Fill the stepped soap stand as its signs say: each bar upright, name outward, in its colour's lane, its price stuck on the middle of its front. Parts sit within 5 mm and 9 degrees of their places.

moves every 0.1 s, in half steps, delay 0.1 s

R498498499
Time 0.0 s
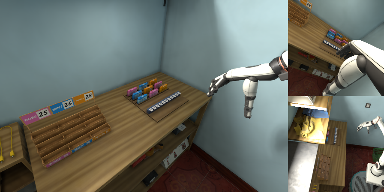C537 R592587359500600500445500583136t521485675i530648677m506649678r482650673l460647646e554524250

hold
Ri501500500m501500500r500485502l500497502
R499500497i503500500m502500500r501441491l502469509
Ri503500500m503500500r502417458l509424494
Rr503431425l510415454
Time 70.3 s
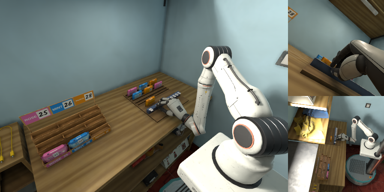C537 R534659432443550565466414537000t522557676i533576678m509576678r486557586l470557577e584553397

R500486500
R500476500498500499500r499501497l500501497
R498472499497500497500
R490462509497500497500t500504499i500498499m500498499r500501499l500500499
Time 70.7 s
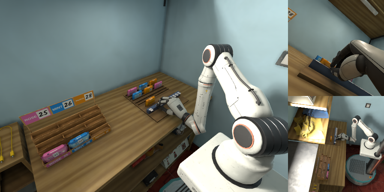C537 R534655432443552564465414538000t522558676i533576678m509575677r486558581l469559573e584547395

R477452525497500497500t500499500i500501500m500501500r500499502l500499502
R466450534495500496500
R466460536495500496500t500498500i500502500m500502500
R468468534497500497500t500497500i500502500m500503500
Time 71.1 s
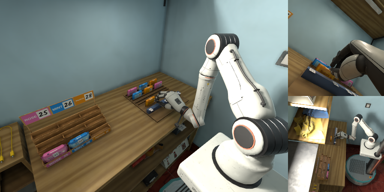C537 R528646438444555562463416540000t522556676i533577678m509576678r486557583l469558575e580534387

R470474535497500497500t500497500i500503500m500503500
R471478533497500497500t500490500i500509500m500509500r500499503l501500502
R472484530497500497500t500482500i500514500m500514500l500500504
R481490520t500478500i500514500m500514500l500500505
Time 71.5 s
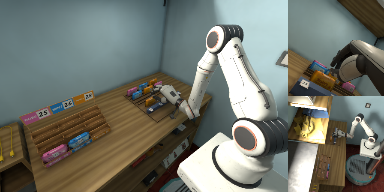C537 R521642446446558561461418543013t522549676i533584678m509583677r486557585l469557577e577529382

R492494508498502499500t500482500r500500503
Rt500489500l501500502
Rr500500503l501500502
Rt500500501r500500503
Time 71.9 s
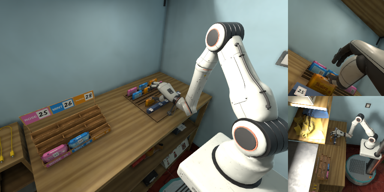C537 R520641448447559560460419544046t521528676i533595678m509595677r486556589l469557581e576528381

Rt500503500r500500503l500499502
Rt500505500r500500503
R501508498497498497500t500505500
R501518498494498493500t500505500r500501502l501499501
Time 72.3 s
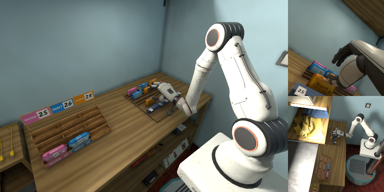C537 R520642448447560560460420544042t522532676i533595678m509595677r486556592l469556583e576528381

R501522498491498490500t500505500
R501522498488500488500l501499501
R500518500484500487500t499503500
R498514499481500483500
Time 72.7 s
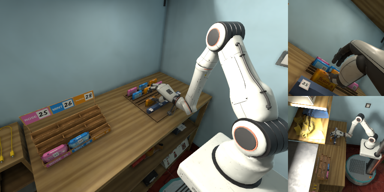C537 R520648448452569553453428551037t521537676i533595678m509595677r486557594l470555585e576526379

R499512502478500480500t499502501
R497514501475500477500t500501501
R496512505471500475500
R492512508470502474500
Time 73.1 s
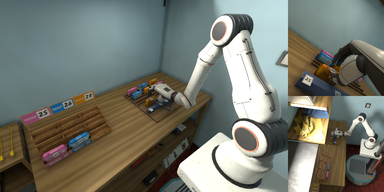C537 R519652448462583541444444561036t521538677i533595678m509595677r486557594l470555585e576518372

R492512510468502472500t500499500
R490514509468498467500
R490512509472498469500
R492514510474500474500
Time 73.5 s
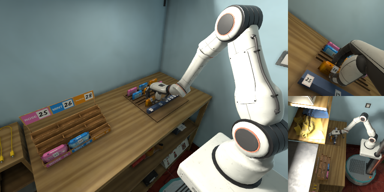C537 R518656449481596520434472570036t521537677i533595678m509595677r486557594l470555585e574515366

R492512508476500479500t501502499i500496500m500496500
R497512507483502484500
R498510506490502487500i500496500m500496500
R498510504493500491500t500499500i500496500m500496500
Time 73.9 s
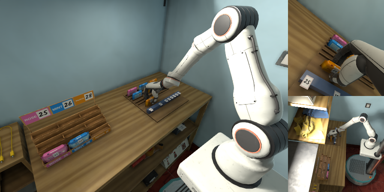C537 R517660450495600504432494573031t521539676i533592678m509591677r486557594l470555585e571516367

R498508504494500493500i500496500m500496500
R501508503i500496500m500496500
R499504502499500497500i500496500m500496500
Ri500496500m500496500
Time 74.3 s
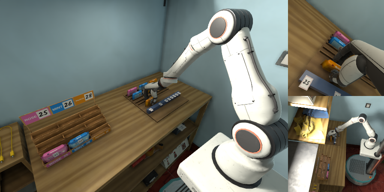C537 R517662451500600500432500574027t521538676i533587678m509586678r486557594l470555585e570518369

R501498498i500495500m500496500
Ri500495500m500496500
Ri500495500m500496500
Ri500495500m500496500
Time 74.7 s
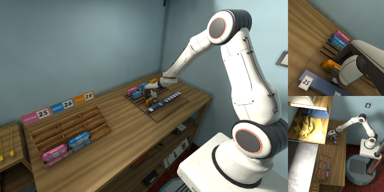C537 R517662451500600500432500574022t521538676i533581678m509581678r486557594l470555585e570518369

Ri500495500m500495500
Ri500499500m500495500
Rt500506499i500499499m500500499
Rt501511499i500498499m500500499r500500497l500501498
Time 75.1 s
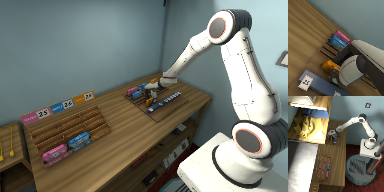C537 R517662451500600500432500574020t521536677i533577678m509577678r486557594l470555585e570518369

Rt501514497i499496498m500498498r500500496l501500496
Rt501511498i499495498m500496498r500500496l501501496
Rt501512498i499493498m500493498r500500496l501501496
Rr500500496l501501496
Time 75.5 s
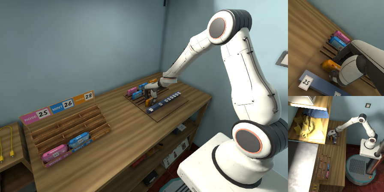C537 R517662451500600500432500574018t521540677i534578678m509579678r486557590l470556581e570518369

R501500498r500501496
R501504498t501512497m499494497r500501496l500501497
R501506498t501511497m499495497
Rt500505499i499498499m500498499r500500499
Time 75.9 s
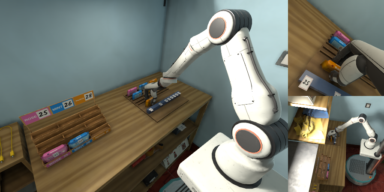C537 R516662451500600501432500574017t521539677i534577678m509578678r486558584l470558576e570518369

R503508499t500500501i500501500m501500500r500499502l501499502
Rt500499500i500502500m500501501
Rt500499500i500502500m500502500
R505494493t500498500i500503500m500503500
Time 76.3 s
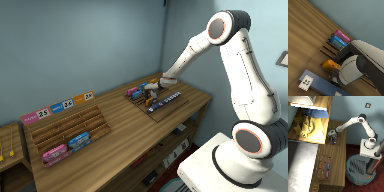C537 R516663451500600500432500574020t521538677i534579678m509579679r487557586l470557578e570519369

R511482489501500503500t500496500i500504500m500504500
R511474489504500506500t500496500i500511500m500512500r500500503l500499502
R508478492504500506500t500500499i500510500m500510500r499501505l500499505
R506486492506498507500t500503500r499501505l500499505
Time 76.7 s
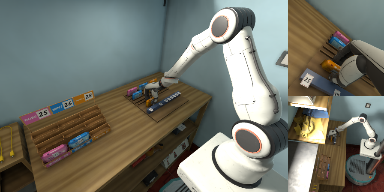C537 R518660449498600502432497573033t521534677i534587678m509588678r487557588l470556579e572516367

R505488493510500508500t500505500r500500503
R507490494512500512500t500505500r500500503l500500502
R507492494514500512500t500504500
R507496494514500512500
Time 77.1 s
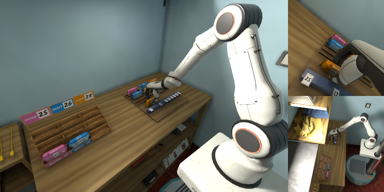C537 R519657449490599511433485572031t521540677i534591678m509592678r486557593l469556584e574514365

R504498495511500511500
R503500497506500507500
hold
hold
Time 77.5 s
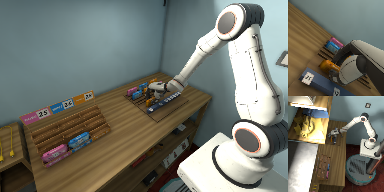C537 R519657449485597517434477571030t521541677i534591678m509592678r486557594l469556584e575514366

hold
Rt500505500i499495500m499495500
Rt500506500i499494500m499494500
Rt500506500i500494500m500494500
